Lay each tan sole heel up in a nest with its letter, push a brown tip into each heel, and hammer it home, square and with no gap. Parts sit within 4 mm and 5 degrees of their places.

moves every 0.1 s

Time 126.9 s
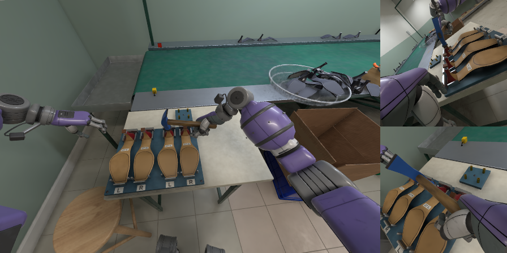C550 R507599318461564434447543573000t535564602i521543564m505541564r490538559e576576269 L398608333509599512407512465056t515489624i523417625m506418625r490460566e376534254 E510550

R496524503497506495500t499503498
R485574512488516485500
R501487497502496503500
R516426486512484516500
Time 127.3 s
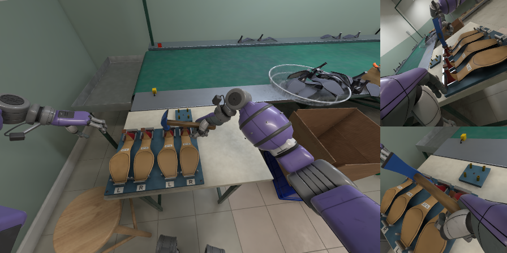C550 R506601319462564434449545573000t535565602i521543564m505541564r490538559e575576270 L398608333509599512407512465056t515489624i523417625m506418625r490460566e376534254 E510550

R502503499500502500500i500501495
R485578513488518484500
R495513502498502498500t500503499
R515422487513482517500e524484501
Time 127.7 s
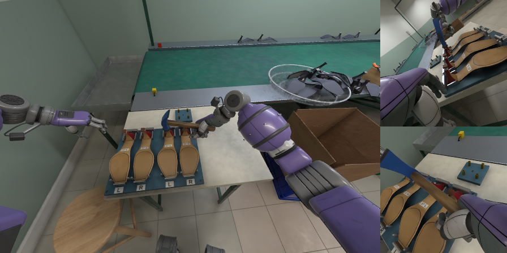C550 R506604319461564434452547574000t535565601i520542564m505541564r490538559e574577269 L398608333508599512407512465056t515489624i523417625m506418625r490460566e375534254 E510550

R507478495504496504500
R485576512488518485500
R492533505494506495500i501501495
R513430488511483515500
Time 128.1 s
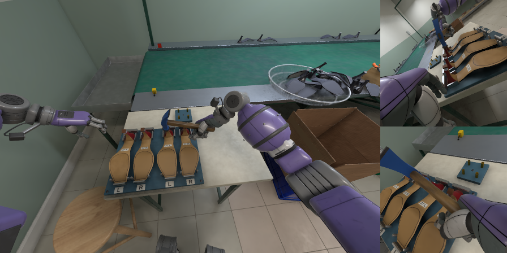C550 R505606319461563433453549573000t535566602i521542564m505541564r490538559e573577270 L398608333508599513407512465056t515489624i523417625m506418625r490460566e375534254 E510550

R511459492508492508500t499502498i501501495
R488567511491516486500t498502498
R489552508491511491500
R510442490509486513500i500502496e518488500
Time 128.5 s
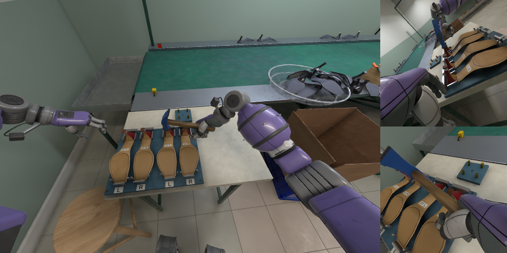C550 R505607320461563433454550574000t535566601i521542563m505541564r490538559e573577270 L398608333508599513407512465056t515489624i523417625m506418625r490460566e375534254 E510550

R513443489510488511500
R491547507494511490500
R486565511489514488500
R506464494505491509500
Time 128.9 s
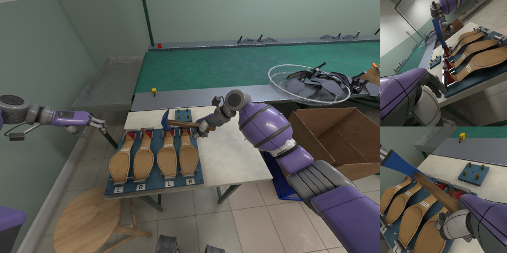C550 R505608320461563433455550574000t535565601i521542564m505541564r490538559e572577270 L398608333508599513407512465056t515489624i523417625m506418625r490460566e375534254 E510550

R516431488512485514500i500502496m500499499
R496524503498506495500
R485574512488516485500
R502486497501496504500
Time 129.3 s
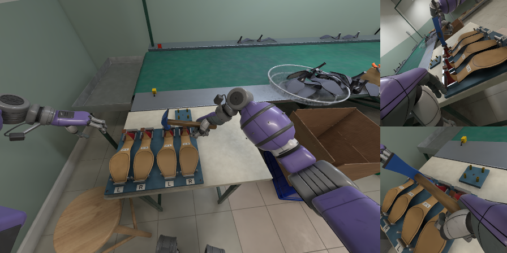C550 R505608320461564433455550574000t535565601i520542564m505540564r490538559e572577270 L398608333508599513407512465056t515489624i523417625m506418625r490460566e375534255 E510550

R520405483515479520500t500502499m500501500e528481501
R518422484514483517500
R506475493
R499498500500498502500
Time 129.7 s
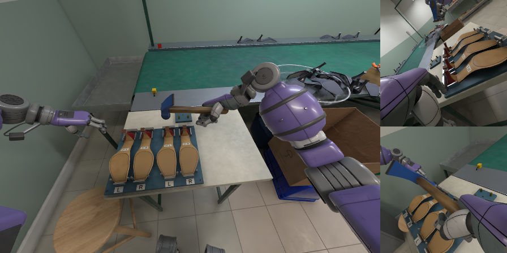C550 R510582315462567436433528569000t535565602i521542564m505540564r490538558e580572271 L398608333508599513407512465056t515489624i523417625m506418625r490460566e375534255 E510550

hold
hold
R490498499499500501500
R479499499497500501500t499503499
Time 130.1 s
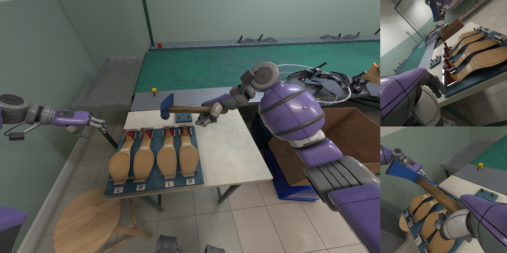C550 R509582315463566435433529568000t535565602i521542564m505540564r490538558e578572271 L398608333508599513407512465056t515489624i523417625m506418625r490460566e375534255 E510550

R469499498496500501500i500501495
R464499496496499501500
R461499496496499502500
R463499497496500502500
